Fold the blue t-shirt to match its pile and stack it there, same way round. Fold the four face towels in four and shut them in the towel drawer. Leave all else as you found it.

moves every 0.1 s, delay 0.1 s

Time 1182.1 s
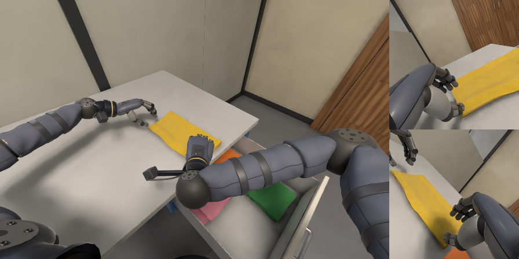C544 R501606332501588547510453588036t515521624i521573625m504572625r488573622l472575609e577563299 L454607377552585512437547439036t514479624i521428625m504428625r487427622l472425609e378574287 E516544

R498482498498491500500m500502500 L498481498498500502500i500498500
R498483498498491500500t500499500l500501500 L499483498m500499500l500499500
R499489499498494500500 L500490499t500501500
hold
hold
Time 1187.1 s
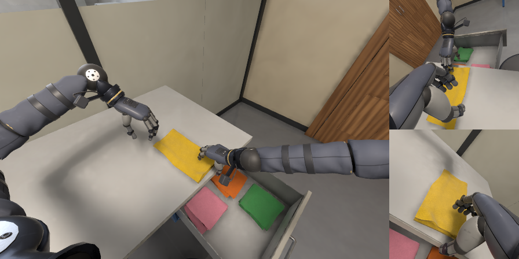C544 R516641341485598515430479568080t514499624i521594625m504594625r488594622l473594608e603557288 L457599343500599487400501505040t515481624i521426625m504425625r487425622l472423609e382569296 E516544

hold
R500500500
hold
L501499500 E498501
E484510
E461523
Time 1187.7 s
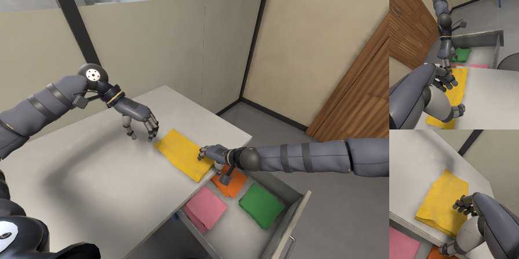C544 R516641341485598514429479567080t514499624i521594625m504594625r488594622l473593608e602556289 L456598342500599486400501506040t515481624i521426625m504425625r487425622l472423609e382569296 E516544

L500500500 E445532
E448529
hold
hold
hold
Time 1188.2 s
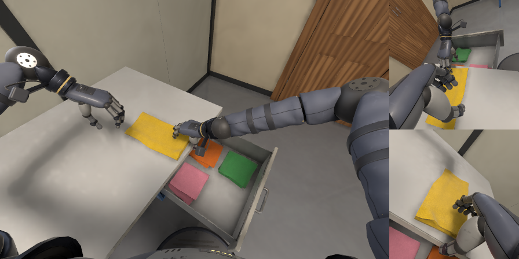C552 R490638343482598510416479550080t514499624i521594625m504594625r488594622l473593608e586554311 L432596330503599487401501484040t515481624i521426625m504425625r487425622l472423609e370567269 E503552

hold
hold
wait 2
R500504500t501498500i500502500m500503500r500502500l499504498
R499508500500500499500t501496500i500504500m500505500r500504500l499506498
R498510500499500498500
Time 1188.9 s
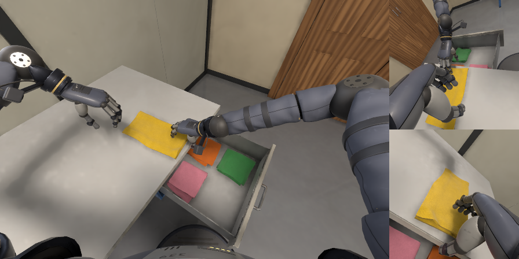C552 R489640343482598510415479549083t515498624i521595625m504595625r487596622l473594607e585554312 L431596330503599487401501483040t515481624i521426625m504425625r487425622l472423609e370567268 E502552

R498509501t500497500i500504500m500504500r500504500l500505498
R499509501499500499500t500498500l500503499
R499509501
R499509500500500499500
R500508500
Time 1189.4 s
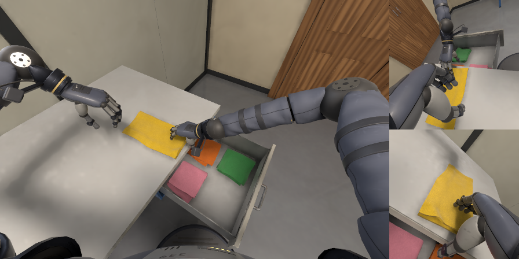C552 R488645344484598509415482549092t515493624i522600625m504600625r487600622l472600605e582557313 L431596330503599487401501483040t515481624i521426625m504425625r487425622l472423609e370567268 E502552

R501507500
R501506500
R500504500
R501502499
R506501497i499500500
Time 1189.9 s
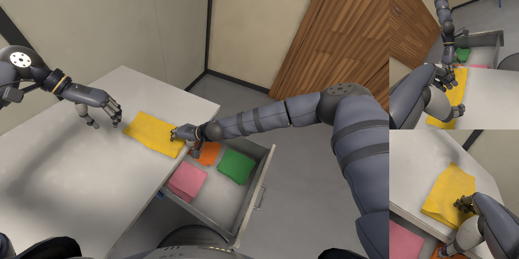C552 R488648344485598509415482549092t515493624i522600625m504601625r487600622l472600604e581560313 L431596330503599487401501483040t515481624i521426625m504425625r487425622l472423609e370567268 E502552

R511501494m501499500
R513500492
R514500492
R513501492i500498500
R513501492m500498500e511497496
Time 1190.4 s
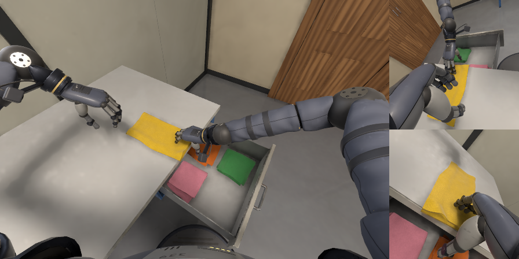C552 R495648340485598509415482549093t515493624i521601625m504601625r487600622l472600604e588561311 L431596330503599487401501483040t515481624i521426625m504425625r487425622l472423609e370567268 E502552

R513501492
R513500492i500499501
R514500492
R513501493
R508501495
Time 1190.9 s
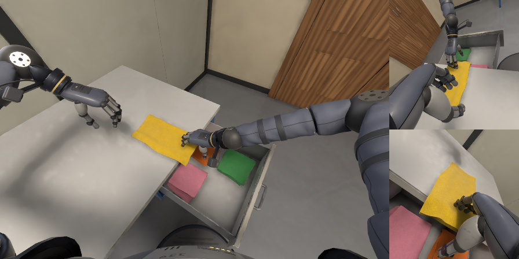C552 R502647336485598509415482549092t515493624i521601626m504601625r487600622l472600604e595560308 L431595330503599487401501483040t515481624i521426625m504425625r487425622l472423609e370567268 E502552

Ri500498500
Rm499498501
hold
hold
hold
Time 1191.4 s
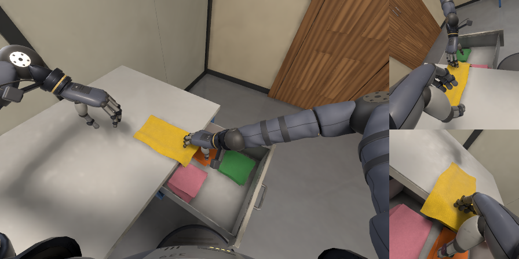C552 R503647335485598509415482549092t515493624i521600625m504600626r487600622l472600604e597560307 L431596330503599487401501483040t515481624i521426625m504425625r487425622l472423609e370567268 E502552

Rm500499500
hold
hold
hold
Ri501500500
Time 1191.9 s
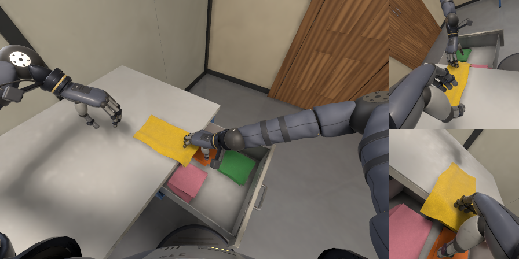C552 R503647335485598509415482549092t515493624i521600625m504600625r487600622l472600604e597560307 L431595330503599487401501483040t515481624i521426625m504425625r487425622l472423609e370567268 E502552

R500501500500500500500t500501500i500499500r500497500l500499500
R499502500502500504500t500506501i500497501r500494500l500495502
R499503499504500508500t500503500i500497500m500497500r500498500l500501500
R500504499505500510500t500505501i500497501m500499500r500497500l500497502
R499504499506500510500t500501500i500498500m500497500r500500499l500499501
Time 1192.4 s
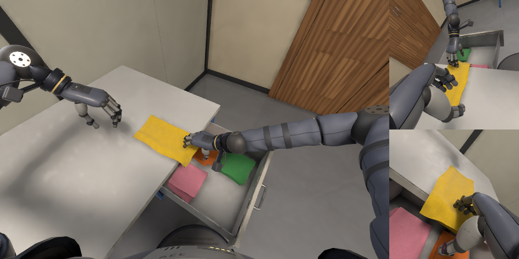C552 R502648335477596513417474548086t515497625i521598626m504598625r487596622l472599605e601567303 L431596330503599487401501483040t515481624i521426625m504425625r487425622l472423609e370567268 E502552

R499504499506500510500t500503500m500499500r500497500l500495502
R499503499506500510500t500510501i500495501m500497500
R499503500506500510500t500499500i500501500m500499500r500498500
R499503500506500510500t500506500i500496500m500497500r500497500l500499501
R500503500506500510500t500497499i500501499m500497500r500499500
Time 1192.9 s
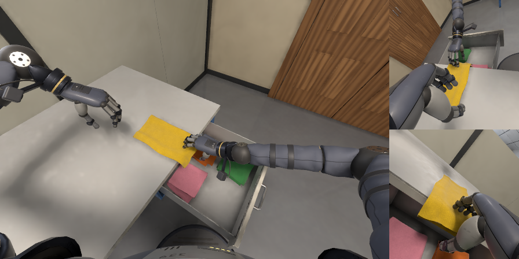C552 R501650335460589523423454544078t515503626i521595626m504596625r488593622l472594607e608587290 L431595330503599487401501483040t515481624i521426625m504425625r487425622l472423609e370567268 E502552

R500502500506500510500t500499499i500498499m500495500r500497500l501497501
R500502500506500510500t500500499i500498499m500495500
R500502500506500510500i500496500m500495500r500495500l500496501
R500501499506500510500t500504500i500494500m500496500
R500501500506501510500t500503500i500497500m500499500r500495500l500496501
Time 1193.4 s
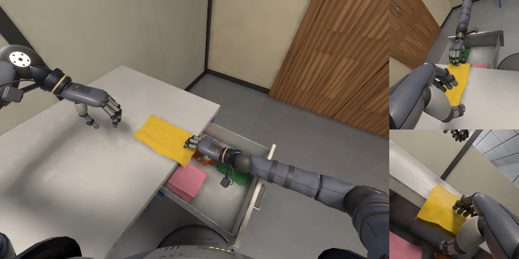C552 R500650336444577532433436538070t516504624i521590625m504588625r488588622l472589609e608605273 L431595330503599487401501483040t515481624i521426625m504425625r487425622l472423609e370567268 E502552

R499502500506501510500t500514500i500492500m500496500
R499502500505500510500t500504500i500495500m500495500r500495500l500495500
R499502501505500510500t500504500i500495500m500495500
R499502501506500510500t500502500m500499500r500495500l500495500
R499501500504500507500t500514498i500493499m500497499
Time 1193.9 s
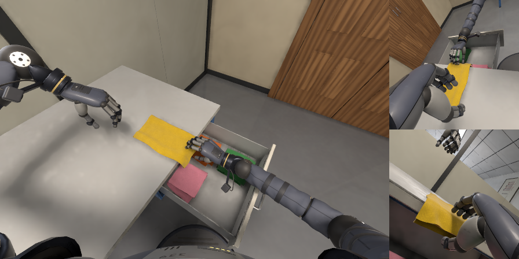C552 R500651336431561539447421531055t515512625i521582625m504583625r488582622l472583609e600619258 L431595330503599487401501483040t515481624i521426625m504425625r487425622l472423609e370567268 E502552

R499499500t500504500i500495500m500495500r500495500l500495500
R499498501501500501500t500501500i500495500
R500499501501500501500t500500501i500496501m500495501r500495500l500496500
R500499500501500502500i500496500m500495500r500496500l500497500
R499499500t500504500i500495500m500495500r500495500l500495500
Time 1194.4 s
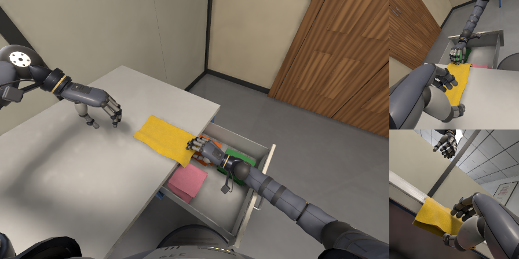C552 R499650336428556541452417528041t515520625i521574625m504577626r488575622l472577609e596622255 L431595330503599487401501483040t515481624i521426625m504425625r487425622l472423609e370567268 E502552

R498499500501500502500t500504500i500496500m500494500r500496500
Rt500507498i500497499m500498499r500495500l500495500
Rt501515497i500493499m500496499r500495500l500495500
R500499501t500501500i500499500m500499500r500495500l500495500
Rt500501500i500498500m500498500
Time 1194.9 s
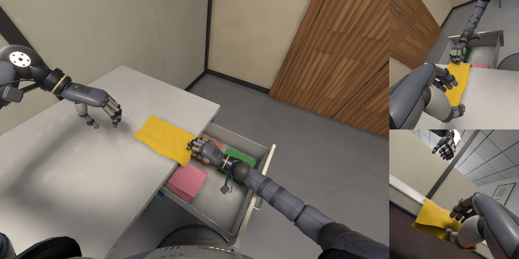C552 R499650336427554542454416527022t516531623i521567625m504570625r488567622l472569609e595623254 L431595330503599487401501483040t515481624i521426625m504425625r487425622l472423609e370567268 E502552

R500500500t500503500i500497500m500497500r500497500l500497500
Rt500503500i500498500
Rt500501500r500498500l500498500
Ri500499500m500498500r500497500l500497500
Rt499498500i500499500m500499500r500498500l500498500
R501500499499500499500t499496500i500502500m500502500r500503500l500503500
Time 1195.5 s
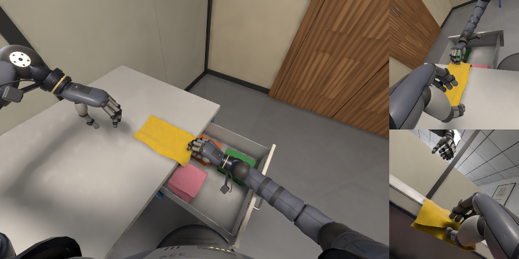C552 R499649337427554542454416527019t516531623i521565625m504566625r488562622l472564609e595623254 L431595330503599487401501483040t515481624i521426625m504425625r487425622l472423609e370567268 E502552

R502501499498500497500t499492501i500507501m500506501r500509500l500510500
R503501499498500497500t500488501i500511500m500510500r500509500l500511500
R503501498499500497500t500492501i500507500m500505500r500509500l500509500
R503501498499500497500t500491500i500508500m500507500r500511500l501509500
R502501499498500497500t500495500i500504500m500504500r500507500
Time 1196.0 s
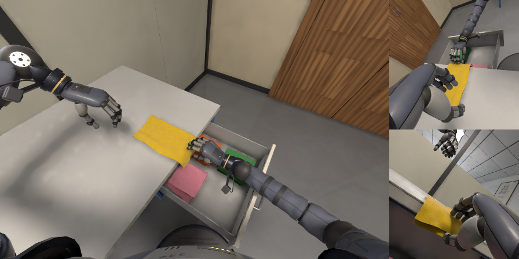C552 R500650336430558541449419529040t515520624i521574625m504574625r488573622l472576609e597622255 L431595330503599487401501483040t515481624i521426625m504425625r487425622l472423609e370567268 E502552

R502501499498500497500t500492500i500507500m500508500r500508500l500508500
R502502499t500496500i500504500m500504500r500504500l500504500
R500503499500500501500t500494500i500506500m500506500r500506500l500505500
R499503500502500503500t500495500i500505500l500504500
R499504500502500504500t500494500i500505500m500505500r500505500l500504500
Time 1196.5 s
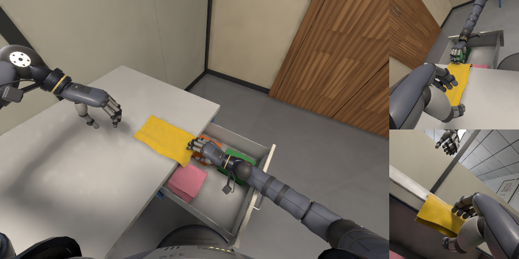C552 R500651335430560540448420530058t515511624i521583625m504584625r488584622l472587610e599620256 L431595330503599487401501483040t515481624i521426625m504425625r487425622l472423609e370567268 E502552

R500504501502500504500t500495500i500504500m500504500r500505500l500503499
R499504501502501504500t500495500i500504500m500505500r500505500l500503499
R499504500502501504500t500495500i500505500m500506500r500505500l500506498
R499504500503500504500t500496500i500505500r500504500
R498504501502500503500i500503500
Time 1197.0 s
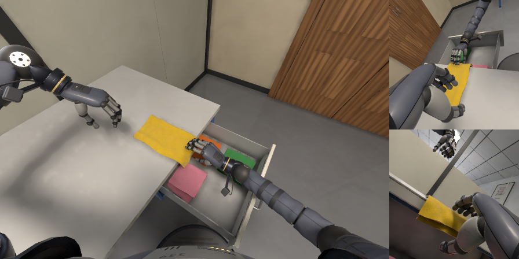C552 R500653336426553543455415527073t515503624i521591625m504591625r488592622l472593608e594624252 L431595330503599487401501483040t515481624i521426625m504425625r487425622l472423609e370567268 E502552

R493501504
R489499507l500501500
R487499508500499499500
R488500507
R488500507500500499500
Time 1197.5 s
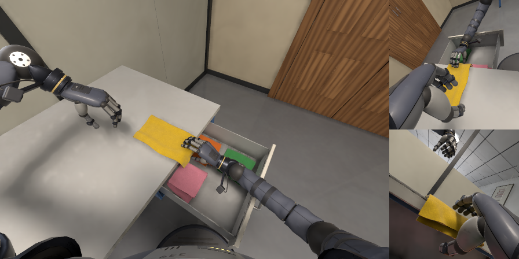C552 R495654339425551543456414525077t515501624i521593625m504593625r488593622l473594608e589626255 L431595330503599487401501483040t515481624i521426625m504425625r487425622l472423609e370567268 E502552

R490500505t501502500i500499500m500499500r500498500l500499500
R496498502499500499500t501507500i500496500m500498500
R500497500t500504500i500495500m500495500r500496500l500498501
R502497499t500509500i500495500m500497500
R502498499t500501500i500498500r500499500l499499500
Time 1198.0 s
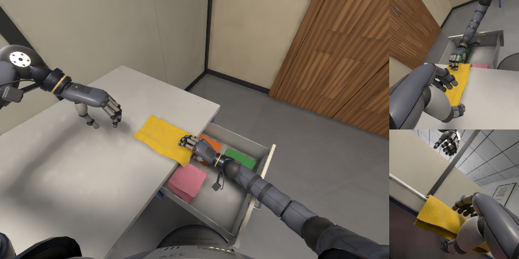C552 R492653340426553542455415526068t515506624i521588625m504589625r488590622l473589609e587626258 L431595330503599487401501483040t515481624i521426625m504425625r487425622l472423609e370567268 E502552

R502498499t500503500i500498500m500499500r500493500l499495500
R501497499500500499500t500511500i500493500m500495500r500492500l500494500
R501497499t500503500i500496500r500496500l500498500
R502497499t500503500i500495500m500495500r500496500l500498500
R502498499m500495500
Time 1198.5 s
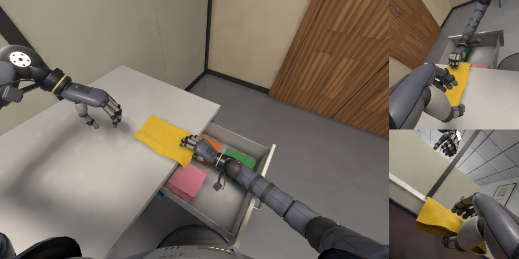C552 R493652340427553542454415526054t515514625i521582625m504584625r488583622l472584609e589625258 L431595330503599487401501483040t515481624i521426625m504425625r487425622l472423609e370567268 E502552

R503498498t500506499i500497500m500499500r500495500l500496500
R503497498t500500499m500498500r500498500l500499500
R503497498t500504500i500495500m500495500r500495500l500495500
R503498499
R503498499t500504501i500495500m500495500r500495500l500495500
